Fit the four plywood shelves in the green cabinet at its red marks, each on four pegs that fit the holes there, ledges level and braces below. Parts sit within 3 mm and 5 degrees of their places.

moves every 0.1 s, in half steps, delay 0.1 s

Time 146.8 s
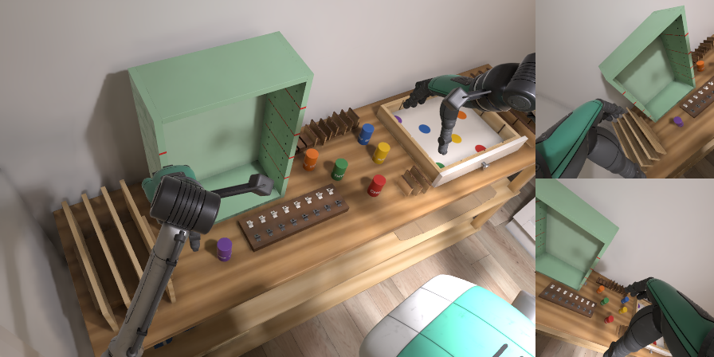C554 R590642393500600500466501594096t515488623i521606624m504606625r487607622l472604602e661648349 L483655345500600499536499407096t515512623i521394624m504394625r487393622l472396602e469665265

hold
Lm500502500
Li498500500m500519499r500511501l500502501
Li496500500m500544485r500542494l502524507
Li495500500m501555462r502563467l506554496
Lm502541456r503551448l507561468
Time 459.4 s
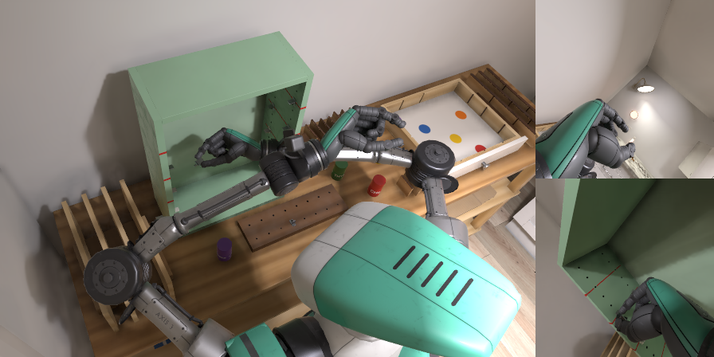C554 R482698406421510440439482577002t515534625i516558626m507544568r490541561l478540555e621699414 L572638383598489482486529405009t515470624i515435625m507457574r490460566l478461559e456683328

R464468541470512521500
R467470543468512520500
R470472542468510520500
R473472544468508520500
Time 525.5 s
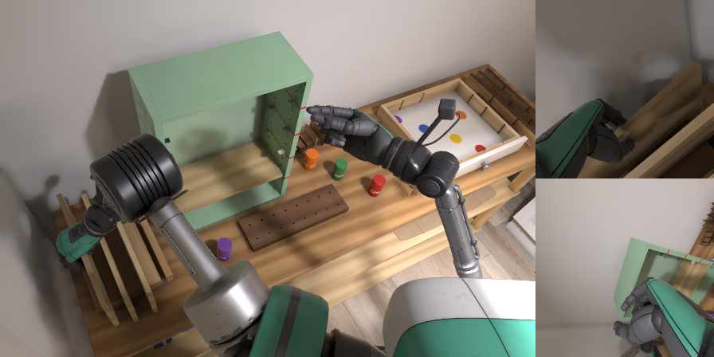C554 R535633383402479503493546588010t516529625i515564625m506543574r490540566l478539559e626692316 L416739363499600501592500540006t516465624i522442626m504444625r488447621l472447609e471620337

hold
hold
hold
L500484500
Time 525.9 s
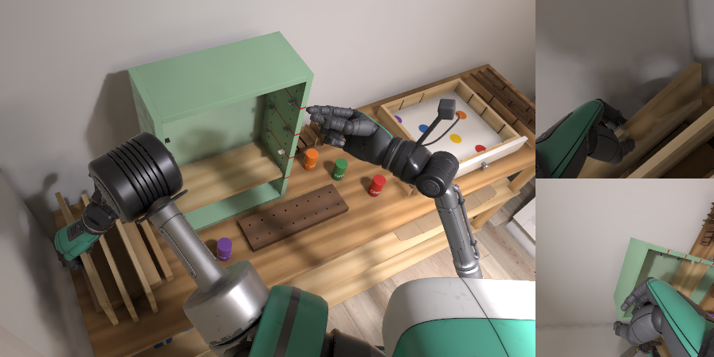C554 R535633383402479503493546588010t516529625i515564625m506543574r490540566l478539559e626692316 L416738363499600500592501540006t516465624i522442626m504444625r488447621l472447609e471620337

L499472502501500503500t500479492r500502499
L500454500498500503500
L504444491493498500500
L513448473482498498500
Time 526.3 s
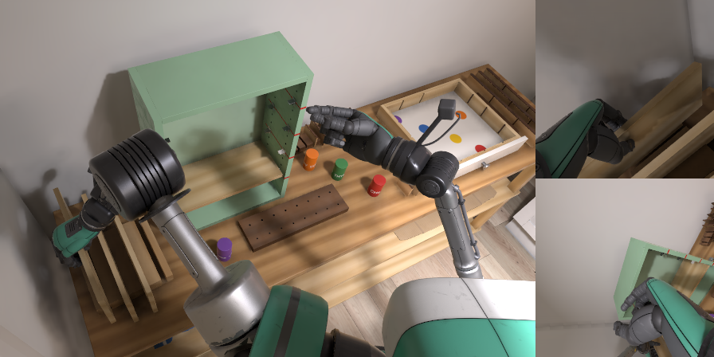C554 R535633383402479503493546588010t516529625i515564625m506543574r490540566l478539559e626692316 L415733363498600500592502540006t516465624i522443626m504444625r487447621l472447609e472616335

L524460453472496496500e502478482
L530466443466492494500e493486478
L534472438465490491500
L535476437466488490500
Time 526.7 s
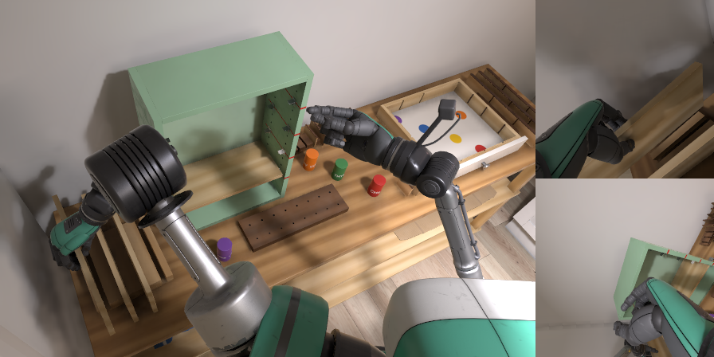C554 R535633383402479503493546588010t516529625i515564625m506543574r490540566l478539559e626692316 L420724354501598481590507543006t516465624i522443626m504444625r487446621l472447609e473610331

L539480434467486488500
L543484435468484486500
L547488435469482482500
L550492439470482480500
